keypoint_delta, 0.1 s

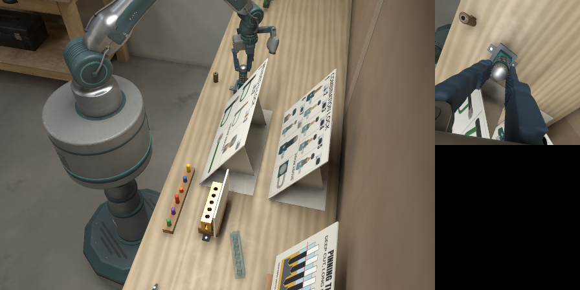R 108 1075 1298, 0 100 1, 99 0 11, 30. Base. Camera 1200, -1 77 64, 100 1 0

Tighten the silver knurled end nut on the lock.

R500502500528499503470499496 B500500500
